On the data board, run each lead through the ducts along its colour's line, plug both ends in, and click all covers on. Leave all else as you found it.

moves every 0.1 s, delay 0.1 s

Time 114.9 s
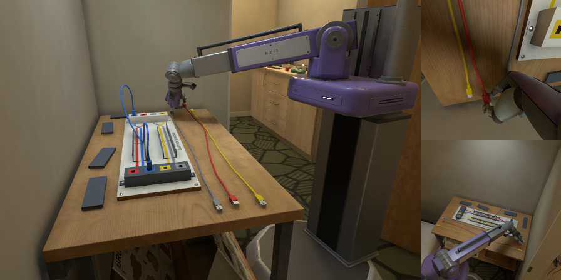C521 R463576588528536589449584482002t516535622i515570623m507533572r492529566l483531557e483528542

R500496503493500519500i500499500m500502509r500502508l500500507
R500497503493499519500i500498500m500502507l500500505
R501498503494499518500i500497500m500502504r500502506l500502507
R501498503494500518500i500497500m500501503l499502506
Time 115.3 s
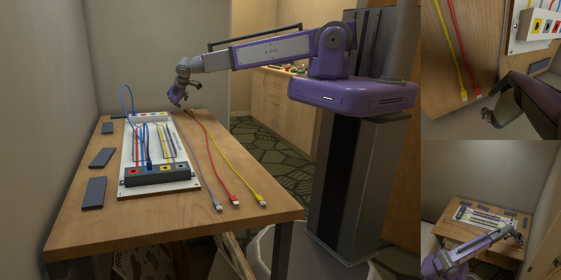C521 R462575589516550585429566475011t515527622i515572623m507535584r492530575l483530565e494524546

R502498502494500519500i500497500
R503499502494500519500l500501502
R504500502494500518500
R504502502493500518500
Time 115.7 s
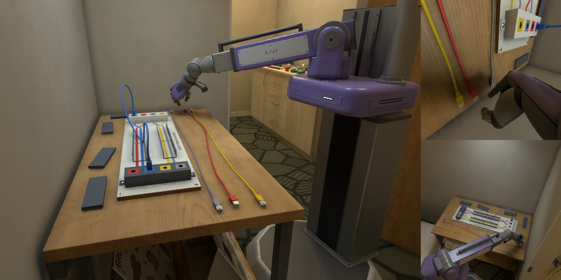C521 R462575589502559580415543470010t515527622i515568623m507536586r492532578l482532570e505525549

R504502501494499518500
R505502501494500519500
R505502500495500517500
R504502501495500514500
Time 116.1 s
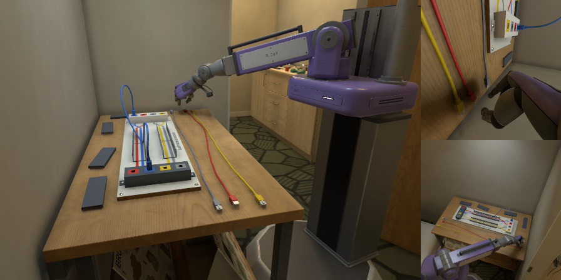C521 R463576590485565575407516468010t515527622i515568623m507536586r492532578l482532570e516529552

R503501501497500509500
R502501501498500506500
hold
hold
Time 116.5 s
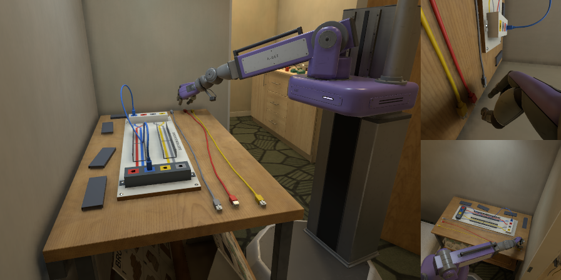C521 R464576590476566571405500467010t515527622i515568623m507536586r492532578l482532570e522533553

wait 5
Rt500502500i500497499
Ri500495500
Rt500507498i501491498m500499498r500499497l501500498
Rt500501500i499500500m499500500r500499500l500500501
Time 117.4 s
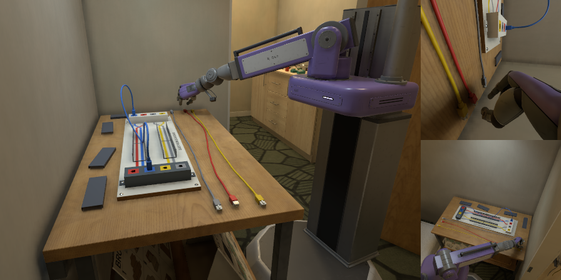C521 R464577590475566571406500467007t516529622i516564622m507536586r492532578l482532570e522533553

Rt500502499i500501500r500499499l500500501
Rt500506499i500498500m500500498r500499497l500500499
Rt501512497i502490498m501498496r500499496l501499496
Rt501512496i502489497r500499496l502499496
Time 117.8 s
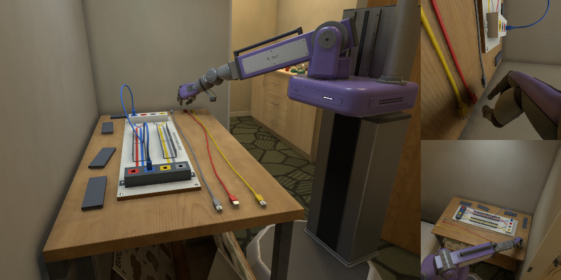C521 R464577590475566571406500467000t516534620i516562622m506536585r492531577l482532569e522533553

Rt499494502i499506501m500501503r500501502l500501502
Rt499492503i499508501m500501503l500501502
Rt499490503i498510502
Rm500501501l500500502
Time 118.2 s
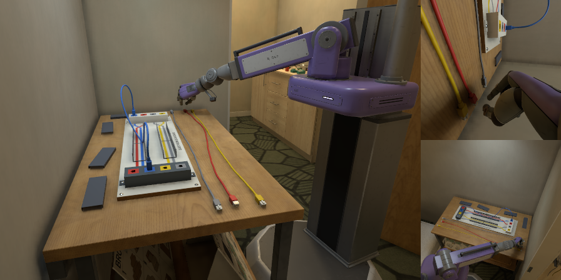C521 R464577590475566571406500467000t515533621i516562622m507535586r492531577l482532569e522533553

Rl500500502
hold
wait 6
R502503498500497500500
R503508496500494500500
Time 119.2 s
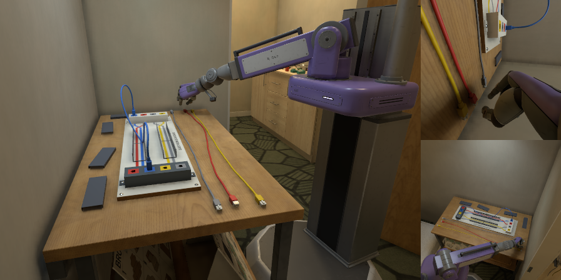C521 R464577590475566571406500467005t515531621i515565623m507536586r492532578l482532570e522533553

R504513495500493500500
R504515494500492500500
R503515496
R501512498
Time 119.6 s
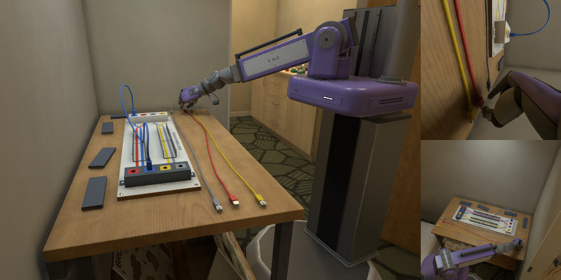C521 R465581588469566569409500459005t515530621i515565623m507536586r492532578l482532570e525537555

R500507500
hold
Rt501499501
hold
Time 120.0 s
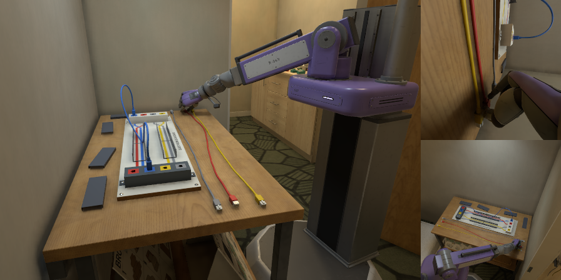C521 R465585588468566568410500457005t514531621i515565623m507536586r492532578l482532570e525539555

Rt501500501i500501500
Rt500505500i500498500
Rt500505500
Rt500505500
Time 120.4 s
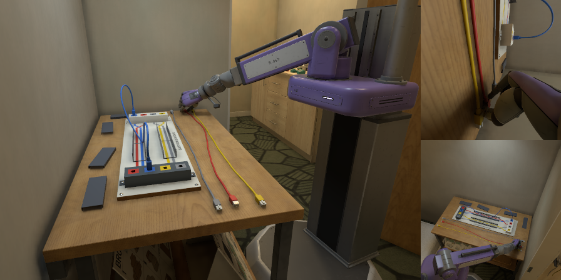C521 R465585588468566568410500457003t515533622i515565623m507536586r492532578l482532570e525540555

Rt500504500i500497500
Rt500504500i501496499
Rt500505500i501495499
Rt501504498
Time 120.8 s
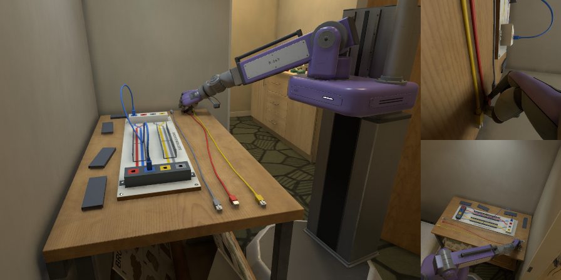C521 R465585588468566568410500457000t515536623i516563622m507536586r492532578l482532570e525540555

Rt502512495i502489498m500499497r500499496l501500497
Rt503518491i503481495m500498496l502499496
Rt502518491i503480494m500498496r500499496
Rt502519492i502480494m500498496r500499496l502499496
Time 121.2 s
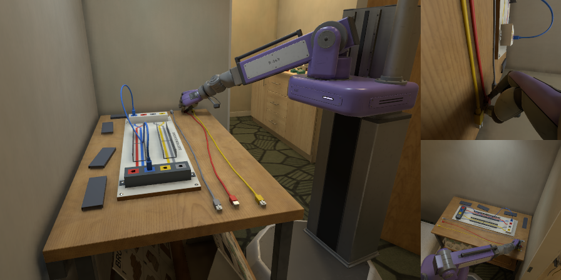C521 R465585588468566568410500457000t515537622i517561622m507535584r492531575l483531567e525539555

Rm500498496r500499496l501499496
Rt503520492m500499496r500499496
Ri503483494m500499496r500499496l501499496
R500498499m500499496r500499496
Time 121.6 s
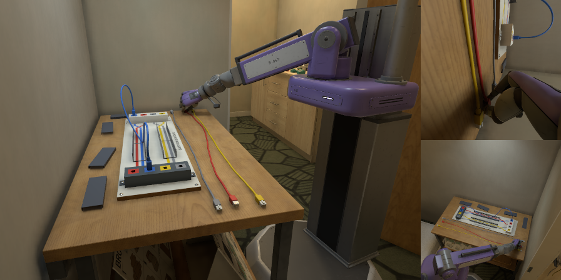C521 R465585588468566568410500457000t515536622i516559622m507533579r492530572l483530563e525540555

R499492496499500500500m500499496r500499496l501500497
R496484493498501501500m500499496r500499496
R489472490497503502500m500499496r500499496
R481462488495504502500m500500496r500500496l500501499
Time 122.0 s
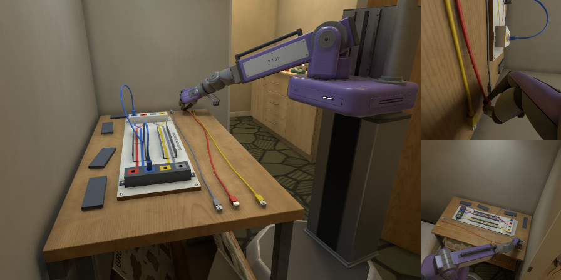C521 R464580586468567567409498458000t515536622i516559622m507532574r492529568l484530559e524537554

R477455486494505503500
R477452484494505503500
R478449482494505504500m500500498r499500497l500501499
R480450481494505504500
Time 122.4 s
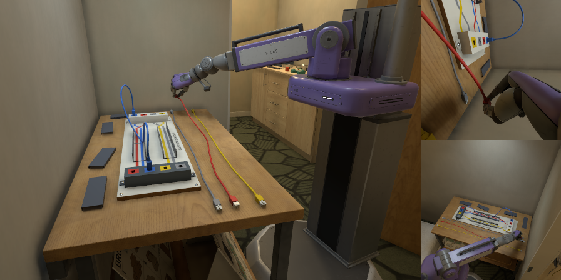C521 R455562580470571564407492465000t515536622i516559622m507532571r492529566l483531558e518523549

R482450479494505504500
R484451477494505503500
R486451474492506504500
R487454472491506505500
